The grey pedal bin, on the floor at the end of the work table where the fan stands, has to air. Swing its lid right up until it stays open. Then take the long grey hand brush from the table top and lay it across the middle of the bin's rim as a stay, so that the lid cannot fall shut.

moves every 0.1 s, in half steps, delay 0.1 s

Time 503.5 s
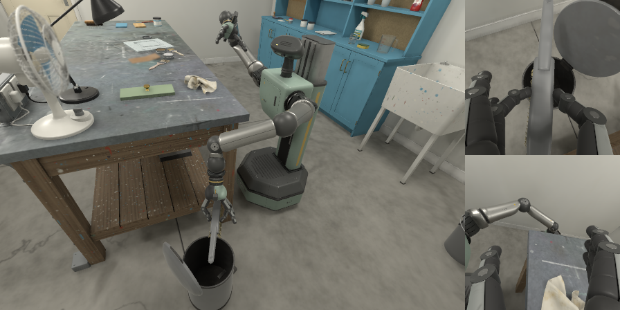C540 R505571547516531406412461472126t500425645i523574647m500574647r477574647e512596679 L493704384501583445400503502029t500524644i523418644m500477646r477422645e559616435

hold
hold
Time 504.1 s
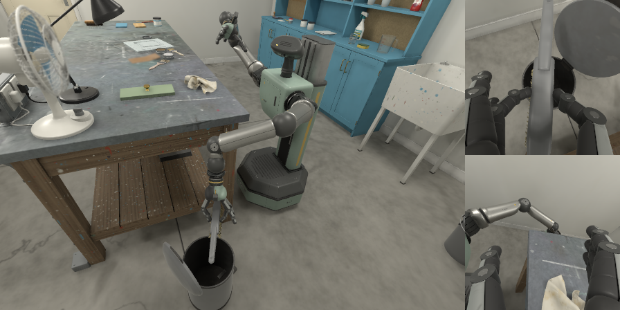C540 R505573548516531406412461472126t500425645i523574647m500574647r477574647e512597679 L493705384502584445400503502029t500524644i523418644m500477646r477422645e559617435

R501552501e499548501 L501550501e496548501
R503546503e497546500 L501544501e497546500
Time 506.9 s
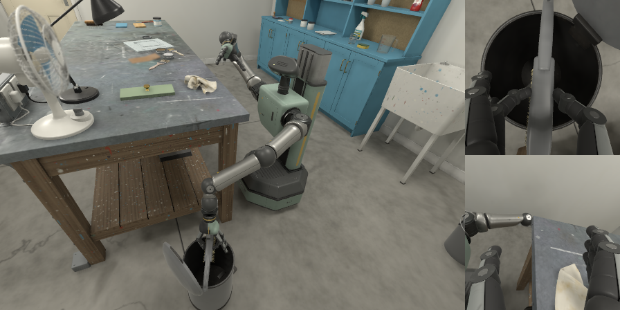C540 R505596548516531406412461472126t500425645i523574647m500574647r477574647e512621679 L486755380500592461400501501029t500524644i523418644m500477646r477422645e547663441

L501502501
hold
Lt500483494m500528489
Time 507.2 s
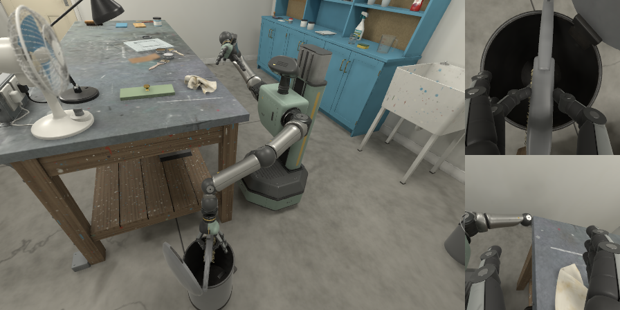C540 R505596548516531406412461472126t500425645i523574647m500574647r477574647e512621679 L486755380500592461400501502029t500524644i523418644m500477646r477422645e547664441

Lt500494498m500510497
Lt500501500m500500501
L501500501m500499500
Lt500501500
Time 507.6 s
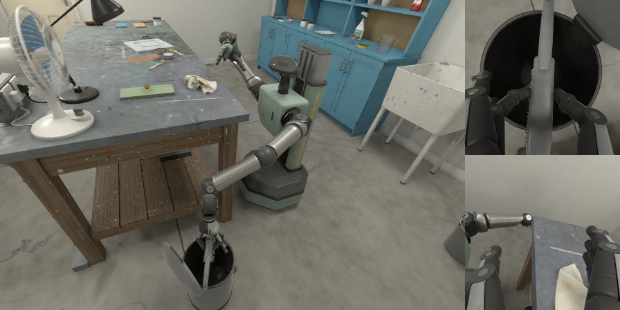C540 R505596548516531406412461472126t500425645i523574647m500574647r477574647e512621679 L486755380500592461400501502032t500525644i523418644m500475646r477422645e547664441

L501498501t500501500m500500499
Lt500503500m500498500
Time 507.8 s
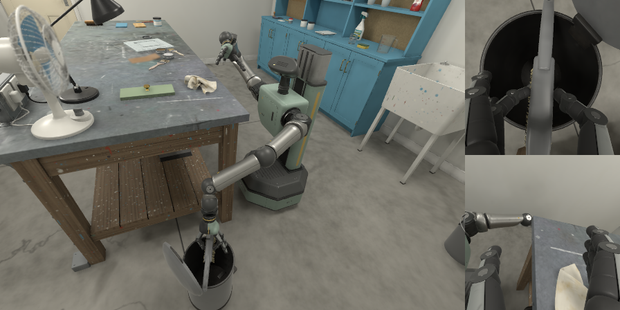C540 R505596548516531406412461472126t500425645i523574647m500574647r477574647e512621679 L486756380500592461400501502034t500526644i523418644m500474646r477422645e547664441

Lt500507500i500493496m500494500r500492496
L501494501t500511500i500488493m500489500r500484491
L503478500t500513500i500488492m500488500r500483491
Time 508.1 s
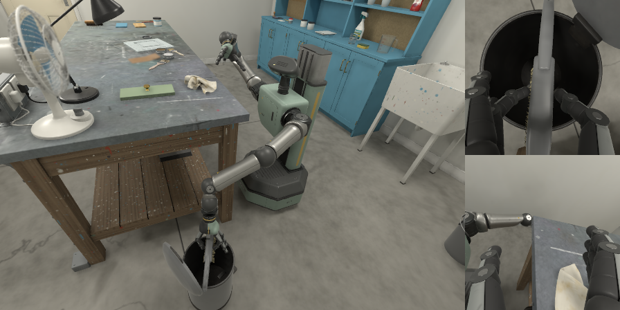C540 R505596548516531406412461472126t500425645i523574647m500574647r477574647e512621679 L486756380500592461400501502040t500530644i523415642m500471646r477419644e547664441

L503460500t500513500i500490493m500488500r500484490
L504442502t500513500i500492494m500488500r500489492
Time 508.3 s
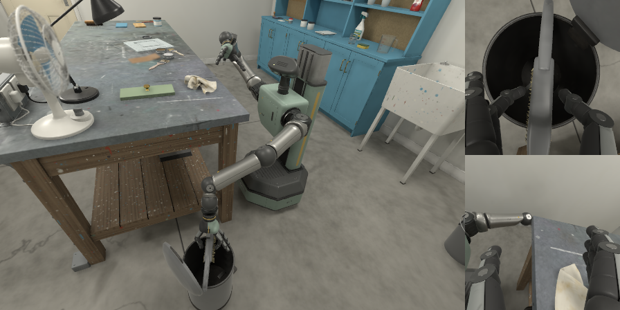C540 R505596548516531406412461472126t500425645i523574647m500574647r477574647e512621679 L486753380500592461400501502055t500537645i523408637m500464646r477407637e547662440

L508426506501502501500t500511500i500492493m500489500r500493494
L517416517505508506500i500494495m500493500
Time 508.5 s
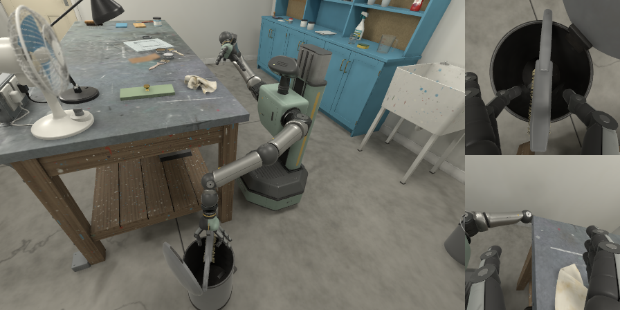C540 R505596548516531406412461472126t500425645i523574647m500574647r477574647e512621679 L486746380500592461400500502068t500543645i523403634m500457646r477401632e549659439

L530412524508512509500t500505500
L536412532509516513500i500496496r500497497
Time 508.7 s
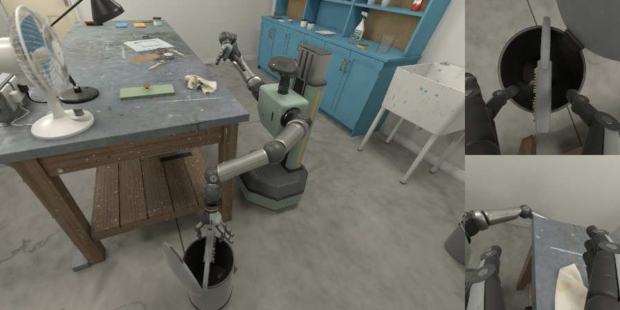C540 R505596548516531406412461472126t500425645i523574647m500574647r477574647e512621679 L488737382496593463400498505077t500548645i523401632m500453646r477400632e555652436

L540412536510518515500i500498498
L539418535512518513500i500498498
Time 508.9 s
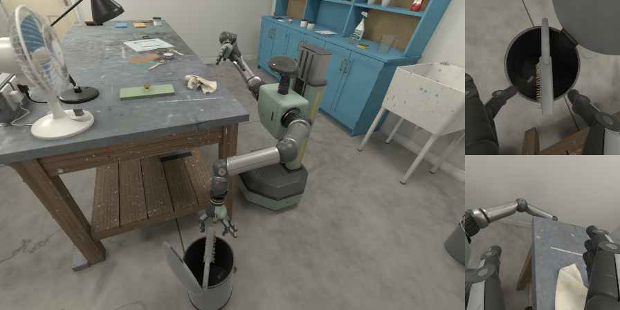C540 R505596548516531406412461472126t500425645i523574647m500574647r477574647e512621679 L492727386488593466401492512079t500549645i523399631m500453646r477400632e566646430

L534430529509514510500i500497497r500496496
L524446521507510507500
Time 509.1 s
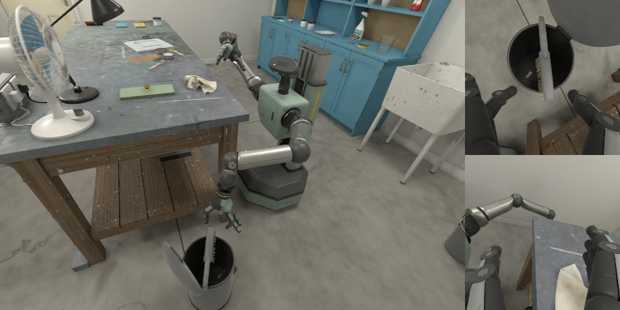C540 R505596548516531406412461472126t500425645i523574647m500574647r477574647e512621679 L496719389482594471403486518079t500549645i523400631m500453646r477400632e577643427

L516464515505508506500r500497498
L508482509
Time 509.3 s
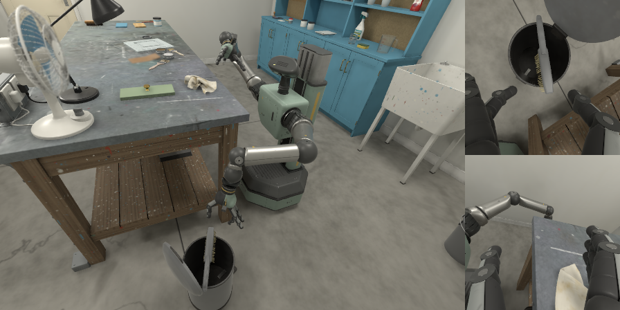C540 R505596548516531406412461472126t500425645i523574647m500574647r477574647e512621679 L498713392478594473404483521079t500549645i523400631m500453646r477400631e584642425

Lr500497497
Lr500499499
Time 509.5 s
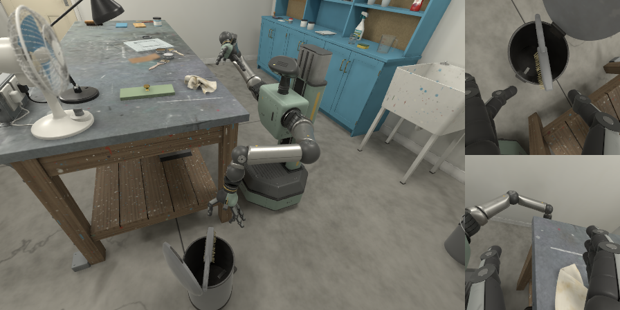C540 R505596547516531406412461472126t500425645i523574647m500574647r477574647e511621679 L499712392477594474404482522079t500549645i523400631m500453646r477398630e586642425

hold
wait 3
L499498501
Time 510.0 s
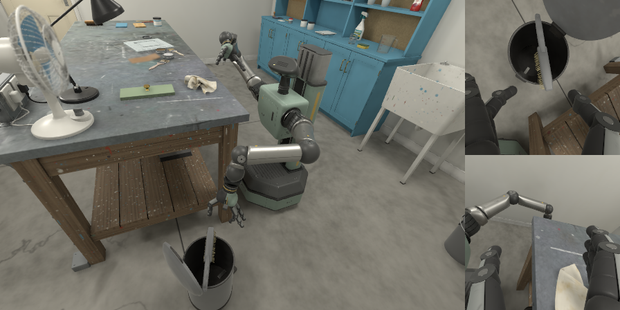C540 R505596547516531406412461472126t500425645i523574647m500574647r477574647e512621679 L498712392477594475404482522079t500549645i523400631m500453646r477397629e586642425

hold
hold
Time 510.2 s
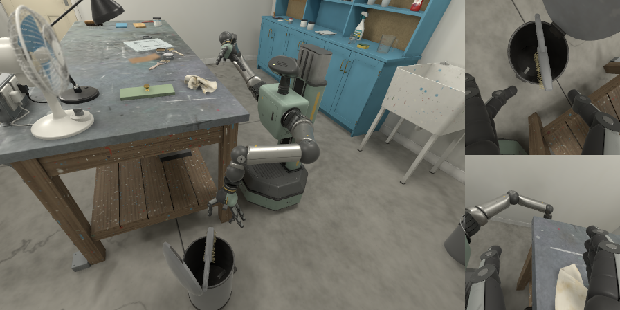C540 R505596547516531406412461472126t500425645i523574647m500574647r477574647e512621679 L498712392477594475404483522079t500549645i523400631m500453646r477397629e586642425

hold
hold
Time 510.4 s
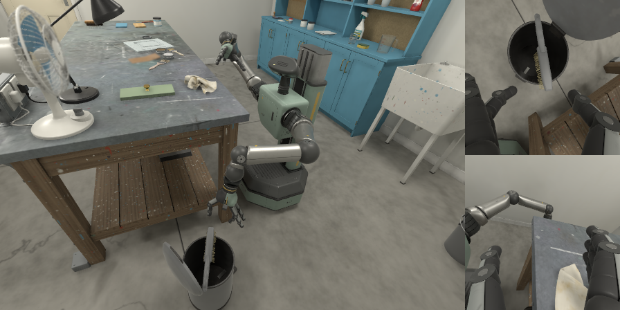C540 R505596547516531406412461472126t500425645i523574647m500574647r477574647e512621679 L498712392477594475404482522079t500549645i523400631m500453646r477397629e586642425

hold
hold
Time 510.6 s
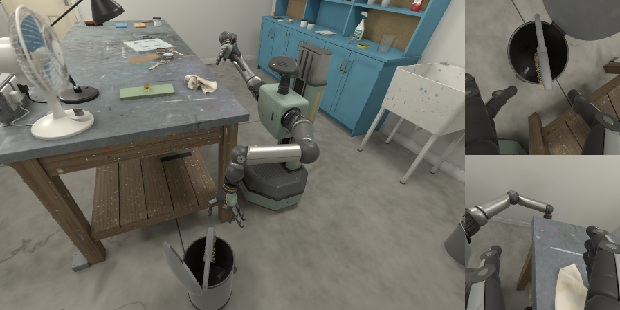C540 R505596548516531406412461472126t500425645i523574647m500574647r477574647e512621679 L498712392477594475404482522079t500549645i523400631m500453646r477397629e586642425

hold
hold
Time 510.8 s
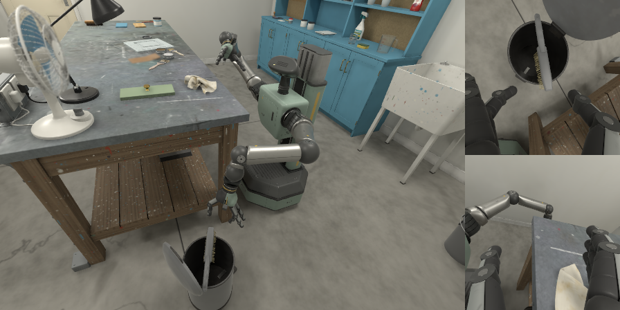C540 R505596548516531406412461472126t500425645i523574647m500574647r477574647e512621679 L498712392477594475404482522079t500549645i523400631m500453646r477397629e586642425

hold
hold
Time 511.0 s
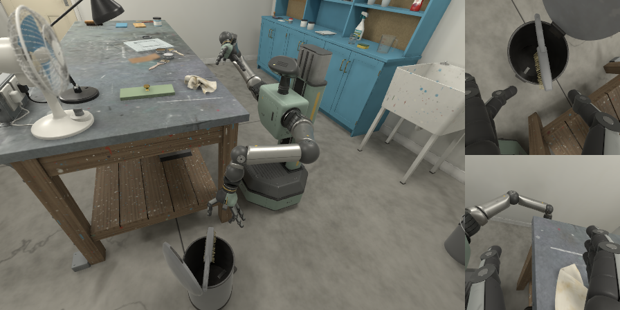C540 R505596548516531406412461472126t500425645i523574647m500574647r477574647e512621679 L498712392477594475404482522079t500549645i523400631m500453646r477397629e586642425

done
